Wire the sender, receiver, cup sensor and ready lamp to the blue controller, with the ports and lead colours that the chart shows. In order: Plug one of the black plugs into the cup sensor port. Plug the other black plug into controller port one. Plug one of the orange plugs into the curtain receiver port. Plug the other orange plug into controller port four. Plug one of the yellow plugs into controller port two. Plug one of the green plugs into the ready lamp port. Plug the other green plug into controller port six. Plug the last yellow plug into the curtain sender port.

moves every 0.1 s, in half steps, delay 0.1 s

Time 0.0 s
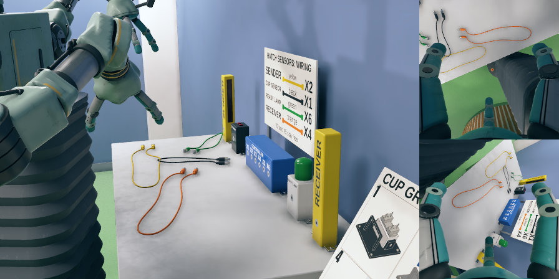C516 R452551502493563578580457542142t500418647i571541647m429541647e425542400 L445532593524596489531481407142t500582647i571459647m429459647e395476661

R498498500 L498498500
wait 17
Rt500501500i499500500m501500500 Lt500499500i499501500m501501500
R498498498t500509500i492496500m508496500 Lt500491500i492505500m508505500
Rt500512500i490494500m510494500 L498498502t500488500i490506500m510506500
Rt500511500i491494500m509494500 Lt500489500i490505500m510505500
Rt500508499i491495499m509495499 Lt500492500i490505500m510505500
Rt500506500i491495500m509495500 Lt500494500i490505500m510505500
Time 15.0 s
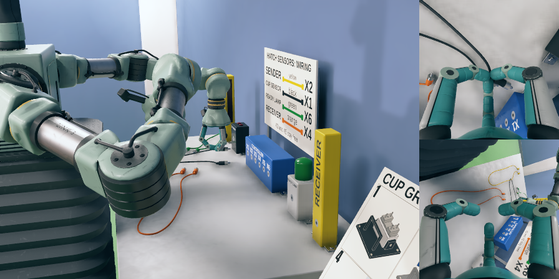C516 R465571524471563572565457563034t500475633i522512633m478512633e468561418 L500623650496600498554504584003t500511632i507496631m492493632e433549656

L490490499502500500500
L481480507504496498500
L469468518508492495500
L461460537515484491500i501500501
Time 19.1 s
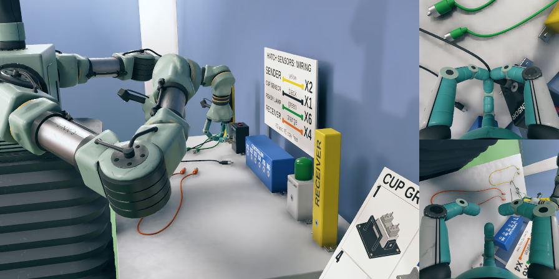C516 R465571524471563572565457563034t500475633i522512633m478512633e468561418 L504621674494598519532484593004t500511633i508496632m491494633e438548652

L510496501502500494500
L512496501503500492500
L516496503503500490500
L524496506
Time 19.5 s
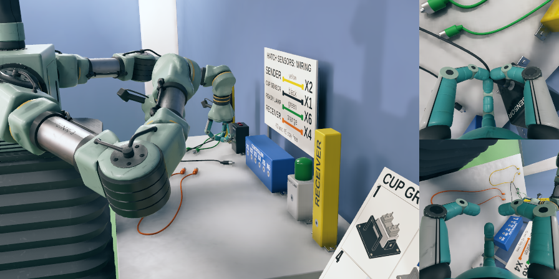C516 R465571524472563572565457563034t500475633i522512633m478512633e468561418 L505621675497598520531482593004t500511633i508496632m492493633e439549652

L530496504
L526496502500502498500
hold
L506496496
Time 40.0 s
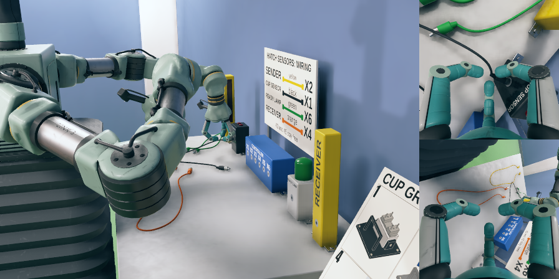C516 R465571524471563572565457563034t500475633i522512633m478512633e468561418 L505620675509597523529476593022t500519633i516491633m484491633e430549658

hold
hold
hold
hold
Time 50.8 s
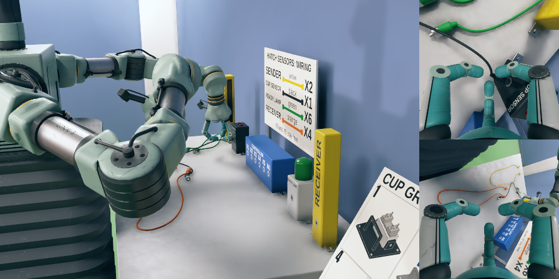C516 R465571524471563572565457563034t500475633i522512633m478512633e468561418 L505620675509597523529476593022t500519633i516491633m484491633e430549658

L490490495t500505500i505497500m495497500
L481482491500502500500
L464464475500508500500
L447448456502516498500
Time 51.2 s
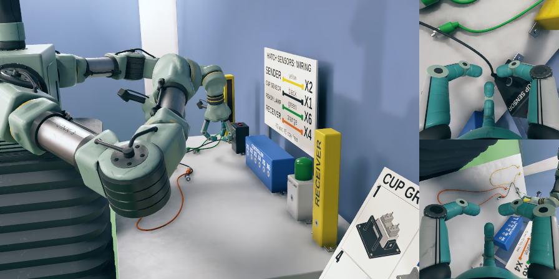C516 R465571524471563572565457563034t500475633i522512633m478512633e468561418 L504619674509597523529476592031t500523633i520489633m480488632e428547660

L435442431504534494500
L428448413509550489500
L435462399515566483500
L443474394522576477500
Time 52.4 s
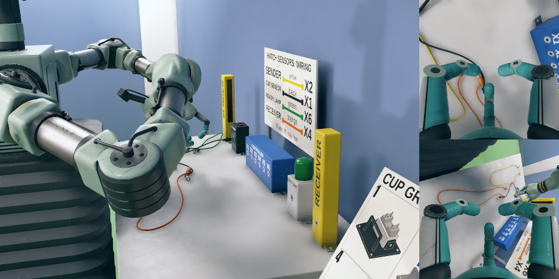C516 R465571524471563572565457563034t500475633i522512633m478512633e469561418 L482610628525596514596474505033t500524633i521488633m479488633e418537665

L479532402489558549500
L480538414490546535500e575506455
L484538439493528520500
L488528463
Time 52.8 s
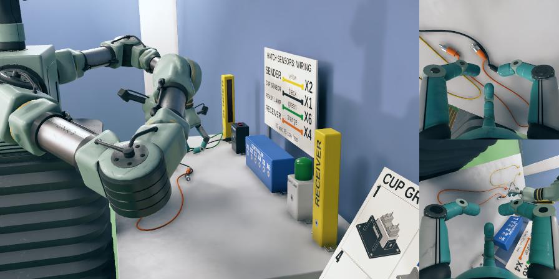C516 R465571524471563572565457563034t500475633i522512633m478512633e469561418 L478615614503600505597498476033t500524633i521488633m479488633e429537659

L493516483498506502500
L494506494
hold
hold
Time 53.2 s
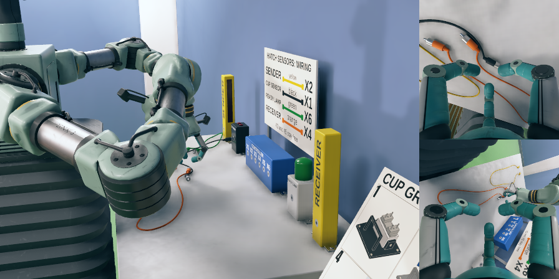C516 R465571524471563572565457563034t500475633i522512633m478512633e468561418 L477619609499600503595502470033t500524633i521488633m479488633e432539657

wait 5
L498510504t500498499i498501499m501501499
L498522506t500494498i493504497m506504497
L498536506t500498499i498501499m502501499
L498540504t500495498i494503497m506503497
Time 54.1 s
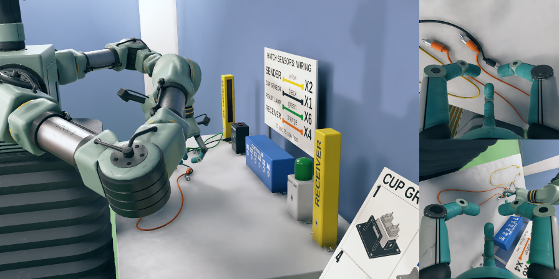C516 R465571524471563573565457563034t500475633i522512633m478512633e468561418 L477621609500600503595501470026t500521631i518490631m481490631e432541657

L498542502t500500502i500500502m500500502
L498538504t500499500i497502499m503502499
L498534506t500502502i502499502m498499502
L495526510500500500500t500501501m499499501
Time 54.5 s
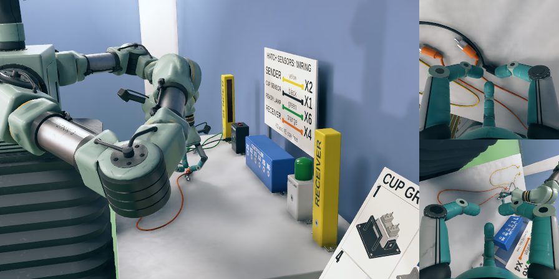C516 R465571524471563572565457563034t500475633i522512633m478512633e469561418 L477628610499600503595502470022t500520632i516491631m484491631e432545657

L493522512
L493516516
L495512514
L495508512
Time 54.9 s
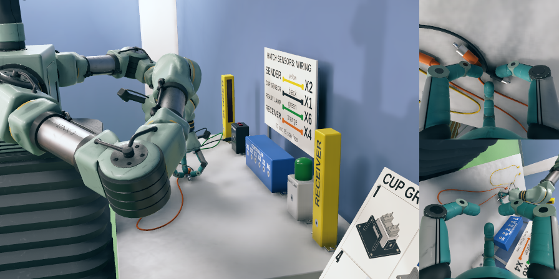C516 R465571524471563573565457563034t500475633i522512633m478512633e469561418 L476632612499600503595502470025t500521633i517490632m483490632e431547658

L496506506
L498506504
hold
Li503499503
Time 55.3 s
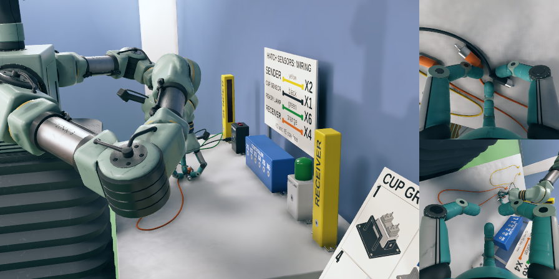C516 R465571524472563573565457563034t500475633i522512633m478512633e469561418 L476633613499600504595502470024t500521633i516490631m483490632e431547658

hold
Lt500494500i499502503m504502501
Li498502502
Lm504503500
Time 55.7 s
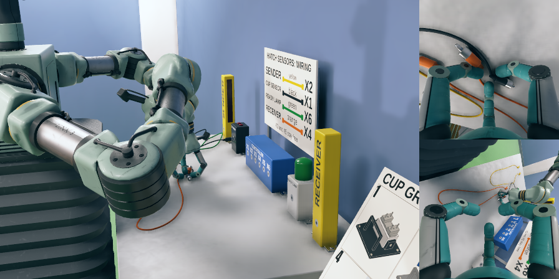C516 R465571524471563573565457563034t500475633i522512633m478512633e469561418 L476633613499600504595502470022t500519633i515490631m483490632e431547658

L498502500t500496500i497502501m505503500
Lt500496500i497502501m505503500
Li497502501
Lt500499499i499502500m503502498
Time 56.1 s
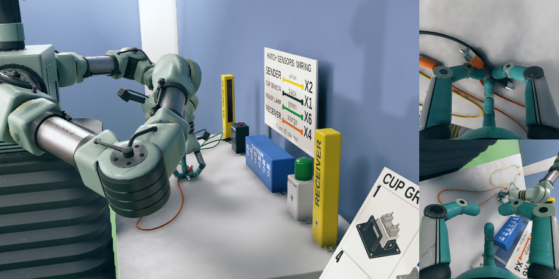C516 R465571524471563572565457563034t500475633i522512633m478512633e469561418 L476633614499600504595502470010t500512633i512493632m489493633e431547658

Lt500496497i495504497m507504495
L498498498t500493495i492505495m510506492
L498492498m509505494
L498482498t500496498i497502499m506505496
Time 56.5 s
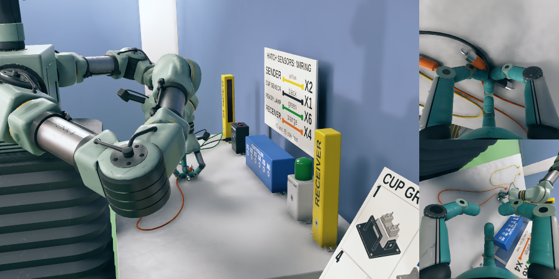C516 R465571524471563572565457563034t500475633i522512633m478512633e469561418 L476633613499600503595502470004t500510631i507496629m491494632e431547658

L496472498t500497499i500500501m504504497
L496466500t500499500i501499502m502503499
L498462500
L498462500t500498499
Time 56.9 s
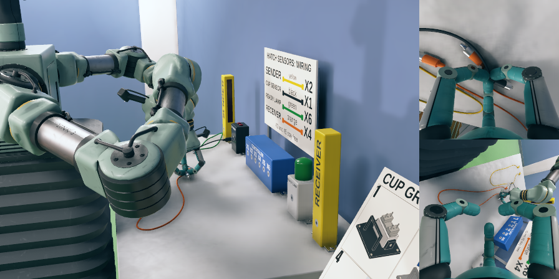C516 R465571524471563573565457563034t500475633i522512633m478512633e468561418 L476629613499600503595502470005t500511632i508495631m491493633e430544659

L498464498
L498470500
Lt500498499i501500501m502503498
Li502499501
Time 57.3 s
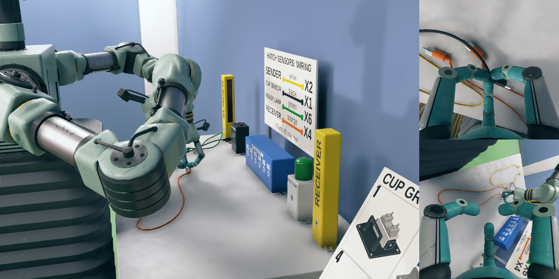C516 R465571524471563573565457563034t500475633i522512633m478512633e468561418 L476624613499600503595502470005t500511633i508495631m491493633e429542659

Lm501502499
hold
Lt500499499
hold
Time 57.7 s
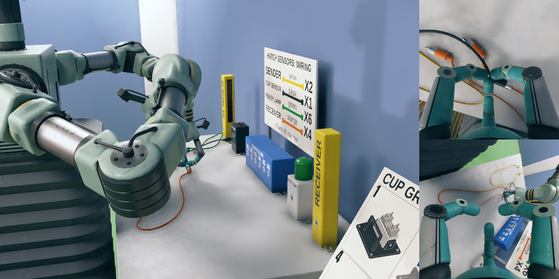C516 R465571524471563572565457563034t500475633i522512633m478512633e469561418 L476624613499600503595502470007t500511633i509494632m491493633e429542659

hold
hold
Lt500498499
Lm502502498
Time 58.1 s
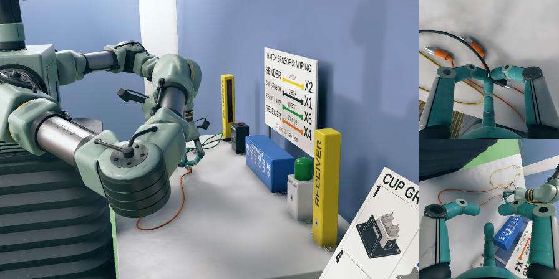C516 R465571524471563572565457563034t500475633i522512633m478512633e469561418 L476624613499600503595502470007t500512633i510494632m491493633e429542659

hold
hold
hold
hold
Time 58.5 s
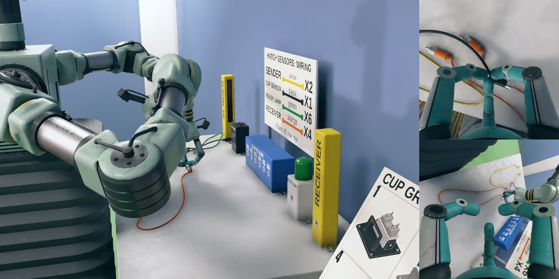C516 R465571524471563572565457563034t500475633i522512633m478512633e469561418 L476624613499600503595502470007t500511633i510494632m491493633e429542659

hold
hold
hold
hold
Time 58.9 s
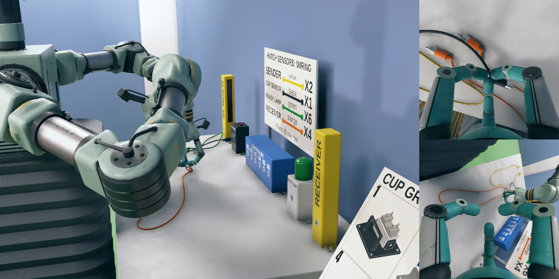C516 R465571524471563572565457563034t500475633i522512633m478512633e469561418 L476624613499600503595502470007t500511633i510494632m491493633e429542659

hold
hold
hold
hold
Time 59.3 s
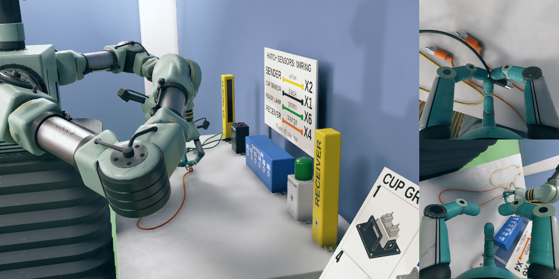C516 R465571524471563572565457563034t500475633i522512633m478512633e469561418 L476624613499600503595502470007t500511633i510494632m491493633e429542659

hold
hold
hold
hold
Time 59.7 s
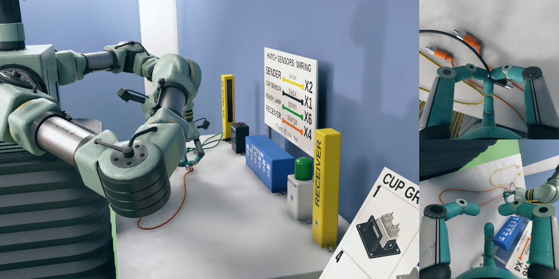C516 R465571524471563572565457563034t500475633i522512633m478512633e469561418 L476624613499600503595502470007t500511633i510494632m491493633e429542659

hold
hold
hold
hold
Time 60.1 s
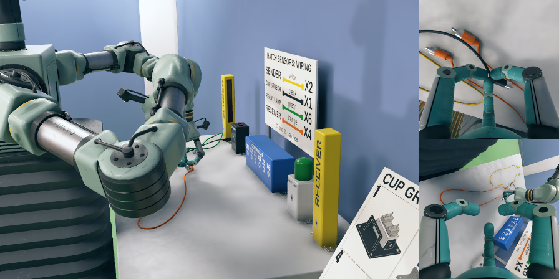C516 R465571524471563572565457563034t500475633i522512633m478512633e469561418 L476624613499600503595502470007t500511633i510494632m491493633e429542659

hold
hold
hold
hold
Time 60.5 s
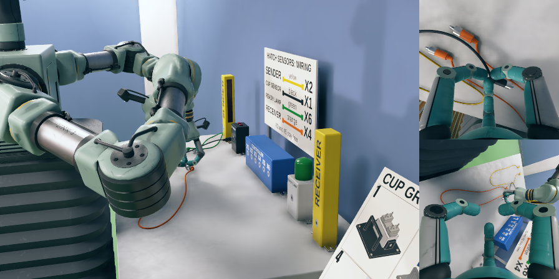C516 R465571524471563572565457563034t500475633i522512633m478512633e469561418 L476624613499600503595502470007t500511633i510494632m491493633e429542659

hold
hold
L500490500500498500500
L504480502500494500500
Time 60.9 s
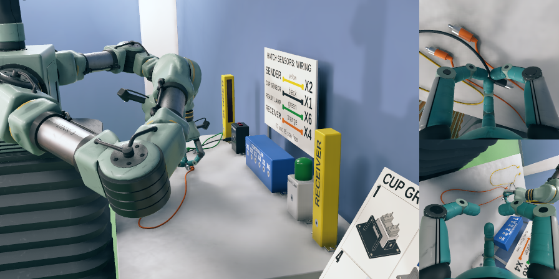C516 R465571524471563572565457563034t500475633i522512633m478512633e469561418 L476624613499600503595502470007t500511633i510494632m491493633e429542659

L514466507500482496500
L525458514503466492500
L537458521503444488500
L544464527503426484500
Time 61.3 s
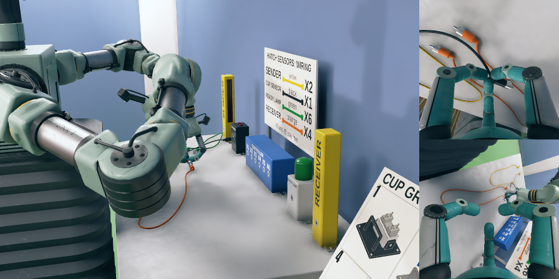C516 R465571524471563573565457563034t500475633i522512633m478512633e469561418 L479619615501600504598499481007t500511633i510494632m491493633e429539659

L548474529499412480500
L550484529499404480500
L550490527495402484500
L550496527495400488500e519516487
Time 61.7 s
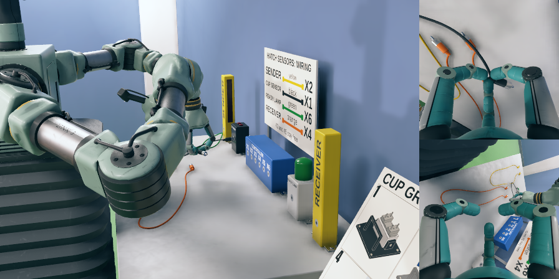C516 R465571524471563572565457563034t500475633i522512633m478512633e468561418 L487615619509599506595489530007t500511633i510494632m491493633e429541659

L552502528493402491500e525518482
L554508526492402495500e534522476
L557514524492408499500e540524471
L557520522492416501500
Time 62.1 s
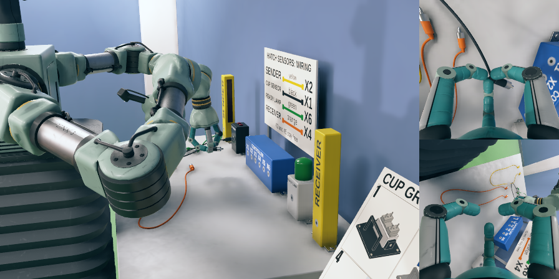C516 R465571524472563572565457563034t500475633i522512633m478512633e469561418 L497615624509599507563488577007t500511633i510494632m491493633e433544656

L555528520494434502500
L551530518496452500500
L537528513
L526520508500488498500
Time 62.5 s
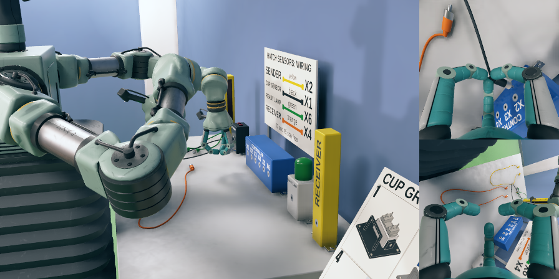C516 R465571524471563572565457563034t500475633i522512633m478512633e469561418 L506620627505600506531492595007t500511633i510494632m491493633e439549651

L512510503
hold
hold
hold
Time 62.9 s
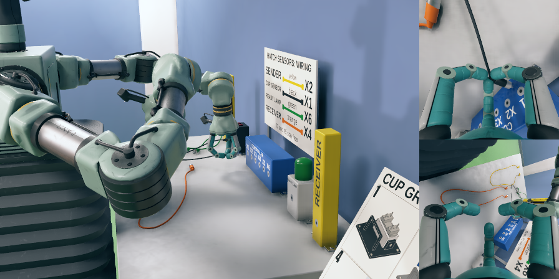C516 R465571524471563573565457563034t500475633i522512633m478512633e469561418 L508623628505600507528492596007t500511633i510494632m491493633e441550650

hold
hold
hold
hold
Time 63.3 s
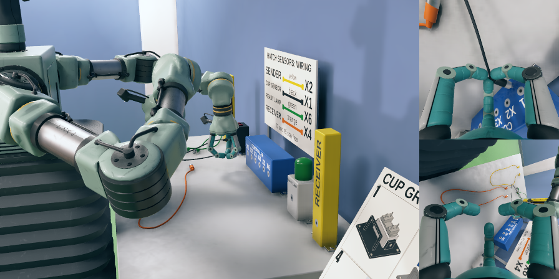C516 R465571524471563572565457563034t500475633i522512633m478512633e469561418 L508623628506600507528492596007t500511633i510494632m491493633e441550650

hold
hold
hold
hold
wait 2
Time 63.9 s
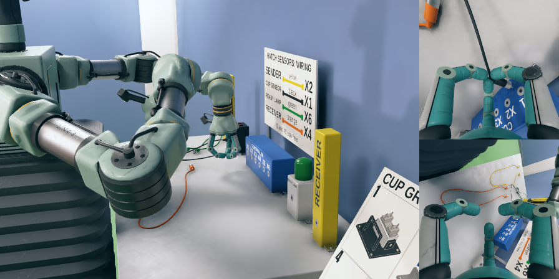C516 R465571524471563572565457563034t500475633i522512633m478512633e469561418 L508623628506600507528492596007t500511633i510494632m491493633e441550650

hold
hold
hold
hold
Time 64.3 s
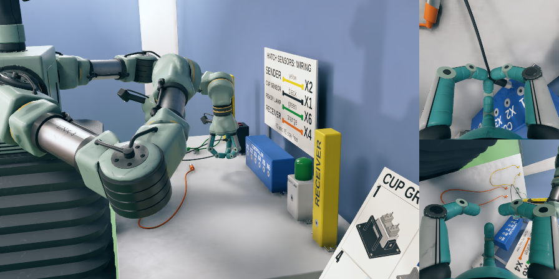C516 R465571524471563573565457563034t500475633i522512633m478512633e469561418 L508623628506600507528492596007t500511633i510494632m491493633e441550650

hold
hold
hold
hold
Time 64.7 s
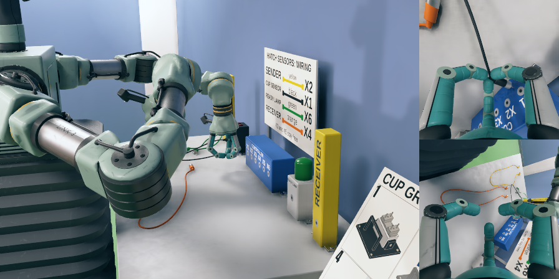C516 R465571524471563572565457563034t500475633i522512633m478512633e469561418 L508623628506600507528492596007t500511633i510494632m491493633e441550650

L504496502500504504500
L510494505497508510500
L516492505497510510500
L516492505497508508500
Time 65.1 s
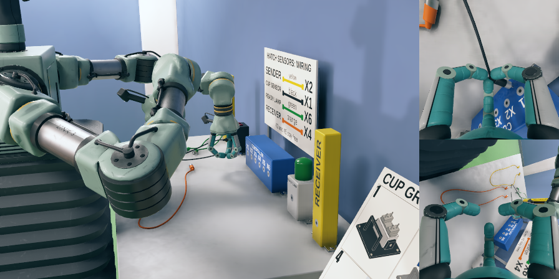C516 R465571524471563572565457563034t500475633i522512633m478512633e469561418 L509623628503600506530493595007t500511633i510494632m491493633e443549648

L516494503500506504500
L514496503
L512498503
L510498503
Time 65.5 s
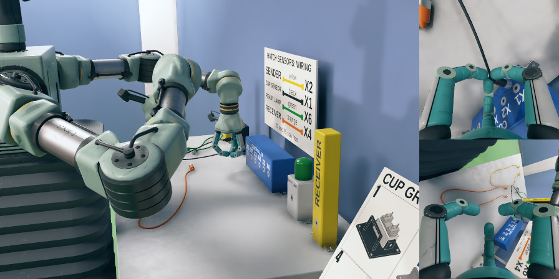C516 R465571524471563572565457563034t500475633i522512633m478512633e469561418 L512622629500600505534495594007t500511633i510494632m491493633e445549646

L508498503
L508496503
L510496503
L516496503
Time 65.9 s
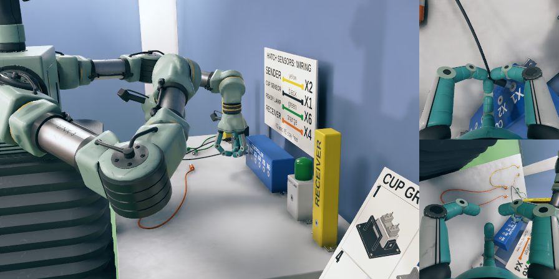C516 R465571524471563573565457563034t500475633i522512633m478512633e469561418 L514622630500600505534495594006t500511633i510494632m491493633e447549644

L526496506
L534498506
R500498500 L532496506m501504499
L522496502
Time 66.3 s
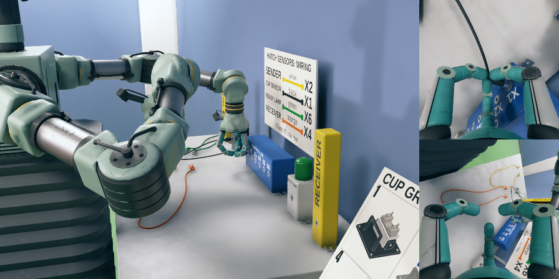C516 R465571524472563572565457563034t500475633i522512633m478512633e469561418 L517622631500600505533495594006t500509632i510494632m492491632e450550640

L508494501
L496494496m500506499
L486494495
L480496493
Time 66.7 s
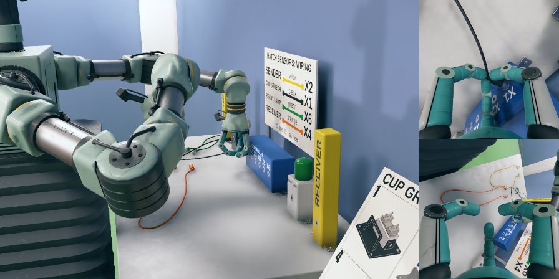C516 R465571524471563572565457563034t500475633i522512633m478512633e469561418 L517622630500600505533495594007t500510632i511493632m492491633e449549641

L482496495
hold
hold
hold
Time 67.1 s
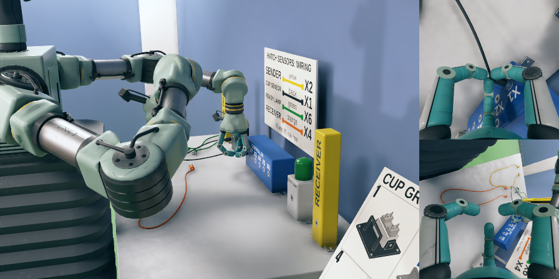C516 R466571524471563573565457563034t500475633i522512633m478512633e469561418 L516622630501600506534494594007t500511633i510494632m490494633e447549643

hold
hold
Lm501501499
hold
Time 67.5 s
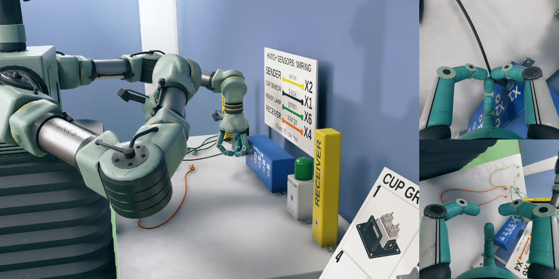C516 R465571524471563573565457563034t500475633i522512633m478512633e469561418 L515622630501600506534495594007t500512633i510494632m491494633e447549643

hold
hold
hold
L492498499
